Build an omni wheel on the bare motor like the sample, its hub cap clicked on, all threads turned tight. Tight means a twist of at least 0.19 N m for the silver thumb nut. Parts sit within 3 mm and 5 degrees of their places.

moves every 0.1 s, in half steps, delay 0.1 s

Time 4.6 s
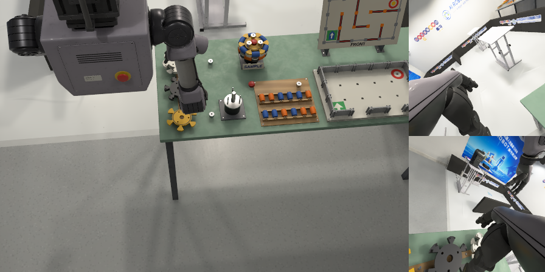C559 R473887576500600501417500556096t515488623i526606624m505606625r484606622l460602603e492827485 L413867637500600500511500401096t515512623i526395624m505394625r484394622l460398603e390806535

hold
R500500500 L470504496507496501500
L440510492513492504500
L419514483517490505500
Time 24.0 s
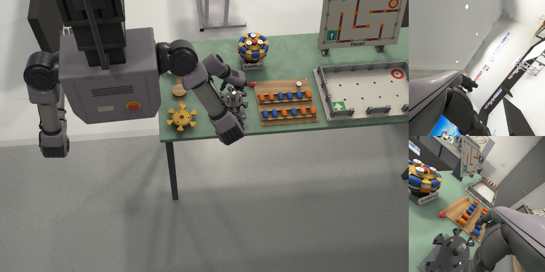C559 R538890549501600499599499516069t515488623i525600626m505544575r489540566l473538559e528844464 L360863583465565567498571430096t515512623i526395624m505394625r484394622l460398603e365857452

B472485528
B469483531
B467481533
B465480535
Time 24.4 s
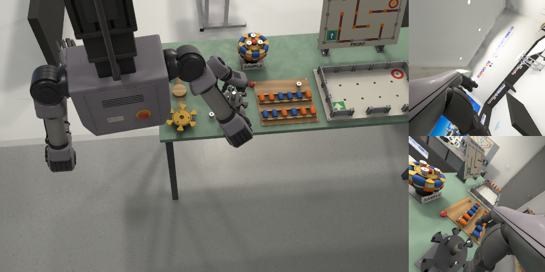C559 R539890547501600499597499524069t515488623i525600626m505544575r489540566l473538559e536844462 L359863567460566564504571430096t515512623i526395624m505394625r484394622l460398603e375857437

B461477540
B458476542
B455474545
B453473547
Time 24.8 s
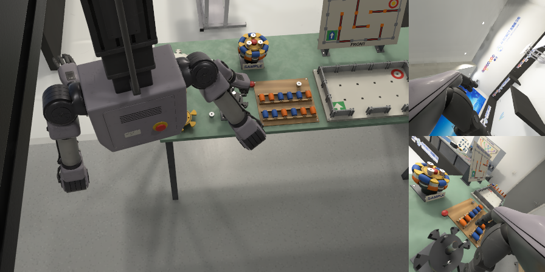C559 R542890545501600500594499535069t515488623i525600626m505544575r489540566l473538559e548844459 L360863544453566559511571430096t515512623i526395624m505394625r484394622l460398603e390857417

B451471550
B449470552
B446468555
B444467556
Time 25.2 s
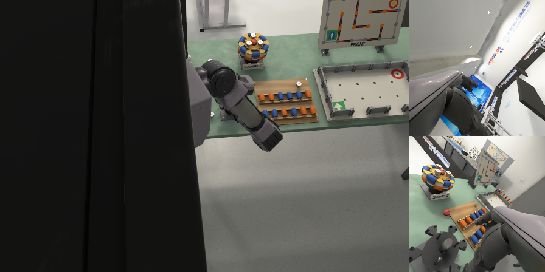C559 R545890542501600500588499548069t515488623i525600626m505544575r489540566l473538559e564844458 L366863516445566552521571433096t515512623i526395624m505394625r484394622l460398603e414857394

B443465558
B441464561
B440464561
B438463563
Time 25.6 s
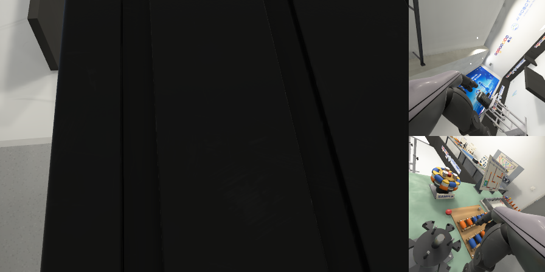C559 R551890539501600500579499562069t515488623i525600626m505544575r489540566l473538559e582844460 L378863483437566542532571437096t515512623i526395624m505394625r484394622l460398603e445857371

B437462564
B437462564
B435460566
B433459568
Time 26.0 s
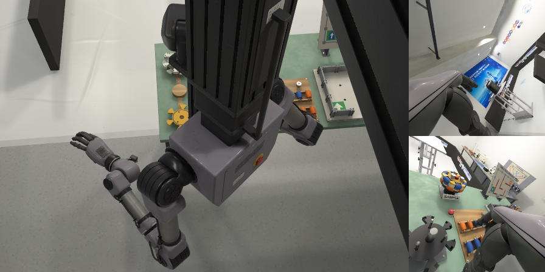C559 R556890537501600500566499575069t515488623i525600626m505544575r489540566l473538559e602844465 L396863451431566530543571444096t515512623i526395624m505394625r484394622l460398603e483857353

B434460568
B434460568
B432458570
B431458570
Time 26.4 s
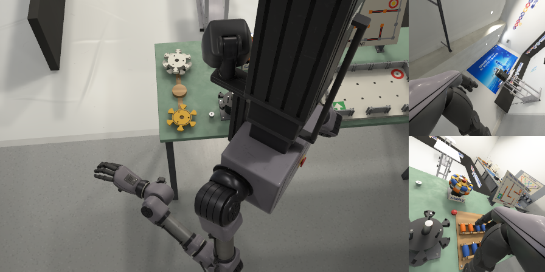C559 R562890537501600500550499587069t515488623i525600626m505544575r489540566l473538559e621844475 L423863420426565515553571454096t515512623i526395624m505394625r484394622l460398603e527857341

B433459568
B433459568
B432458570
B431458570
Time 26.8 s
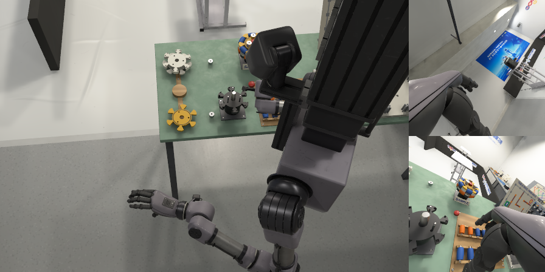C559 R568890537501600500532499595069t515488623i525600626m505544575r489540566l473538559e639844488 L455863395424565500561571465096t515512623i526395624m505394625r484394622l460398603e574857339

B433460568
B434460568
B435460567
B436461565
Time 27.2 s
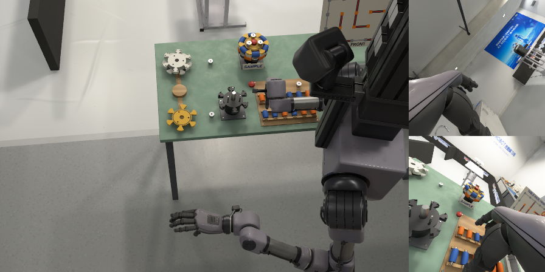C559 R575890538501600501512499599069t515488623i525600626m505544575r489540566l473538559e654844505 L493863376426566485567571478096t515512623i526395624m505394625r484394622l460398603e620857345

B437462564
B439463563
B439464562
B442466559
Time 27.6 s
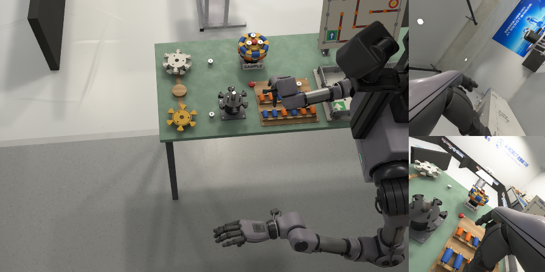C559 R580890541501600501493499600069t515488623i525600626m505544575r489540566l473538559e664844523 L530863367430566471570571491096t515512623i526395624m505394625r484394622l460398603e661857360

B442466558
B445467555
B448469553
B449470552
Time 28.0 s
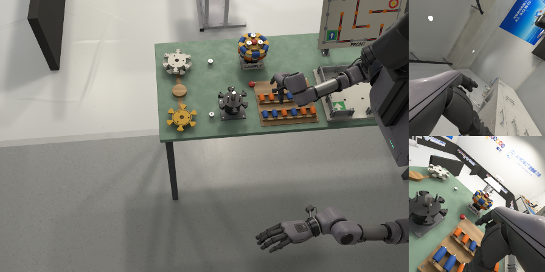C559 R585890545501600501476499597069t515488623i525600626m505544575r489540566l473538559e670844541 L565863364436566460571571503096t515512623i526395624m505394625r484394622l460398603e695857379

B451471550
B453472547
B456474545
B458476543
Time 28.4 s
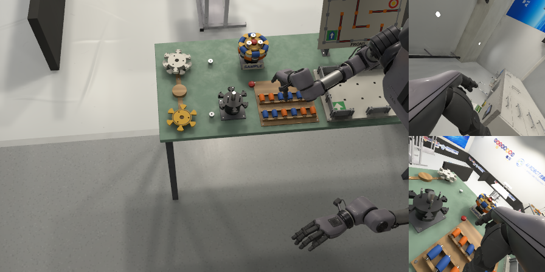C559 R588890548501600501463499593069t515488623i525600626m505544575r489540566l473538559e673844557 L594863367442566451569571514096t515512623i526395624m505394625r484394622l460398603e720857400

B461478540
B464480535
B466481533
B469483530
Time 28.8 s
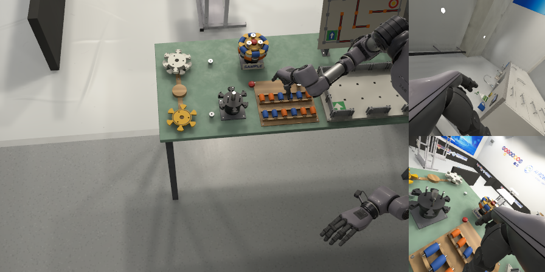C559 R590890551500600501452499588069t515488623i525600626m505544575r489540566l473538559e674844569 L617863371448566445567571521096t515512623i526395624m505394625r484394622l460398603e739857420

B473485527
L497498497498500501500 B476486524
B479488521
L500500500 B482490518
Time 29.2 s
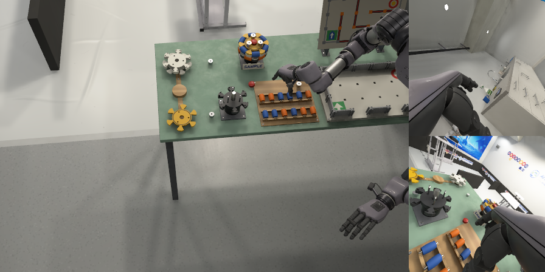C559 R592890553500600501445499584069t515488623i525600626m505544575r489540566l473538559e673844579 L633863376453565441565571527096t515512623i526395624m505394625r484394622l460398603e750857435

B486493515
B489494511
B493496507
B496498504
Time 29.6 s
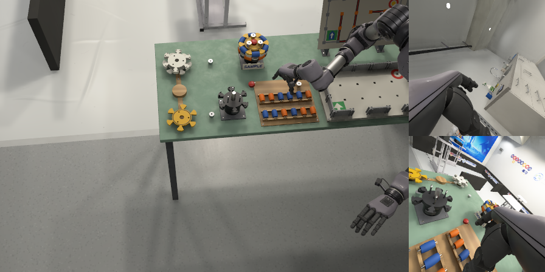C559 R592890554500600501441499581069t515488623i525600626m505544575r489540566l473538559e673844583 L642863380456565438564571529096t515512623i526395624m505394625r484394622l460398603e756857443

hold
hold
hold
hold
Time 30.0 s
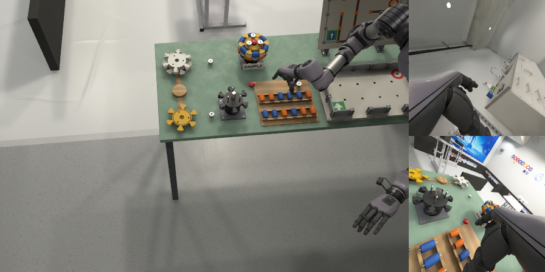C559 R592890555500600501441499581069t515488623i525600626m505544575r489540566l473538559e673844584 L643863380456565438564571530096t515512623i526395624m505394625r484394622l460398603e757857444

hold
R506522492500484500500t500503501i500500499
R512544484500468500500t500506502i500496500
R518562478500452500500t500509501i500494499
R519570473498442501500t500511501i500495499
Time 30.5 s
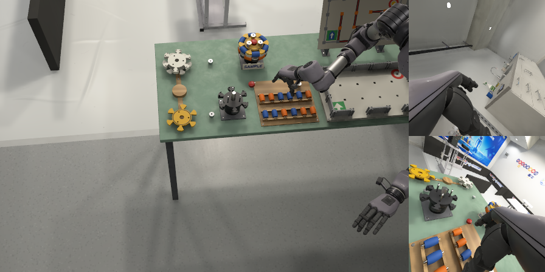C559 R593894553500600501433500574065t515490624i525597627m505544575r489540566l473538559e677844583 L643863380456565438564571530096t515512623i526395624m505394625r484394622l460398603e757857444

R519572473498438501500t500511500
R519574473498436501500t500510500i500496499
R520572475498438501500t499510500i499493500
R518570478498442501500t500510500i499490500
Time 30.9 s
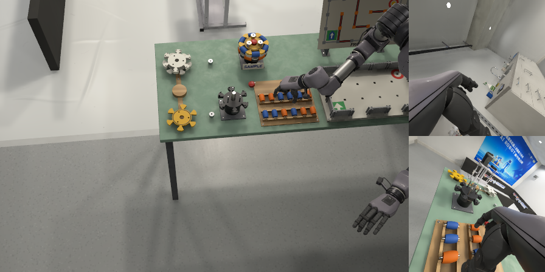C559 R597909548500600501408500539049t515504625i525591626m505544575r489540566l473538559e687844581 L643863380456565438564571530096t515512623i526395624m505394625r484394622l460398603e757857444

R514560483498456501500t500509500i499489500
R507546489498474501500t500508500i499490500
R503524495t500508500i499490500
Rt500507500i500495500
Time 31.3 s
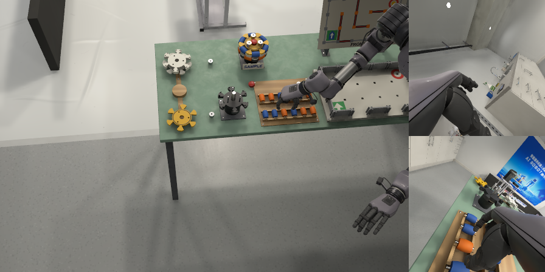C559 R600921544500600501400500509032t515515625i523578626m505544575r489540566l473538559e690844580 L643863380456565438564571530096t515512623i526395624m505394625r484394622l460398603e757857445

R500500500t500506500i499494500
Rt500504499i499491498m500499499
Rt500500499i500498500
Rt500501500
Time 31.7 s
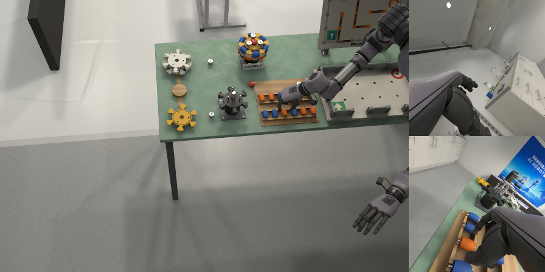C559 R600922544500600500400500508020t515522625i522570626m505544574r489540566l473538559e690844580 L643863380456565438564571530096t515512623i526395624m505394625r484394622l460398603e757857444

Ri500503501
Rt500501500m500500501
hold
hold
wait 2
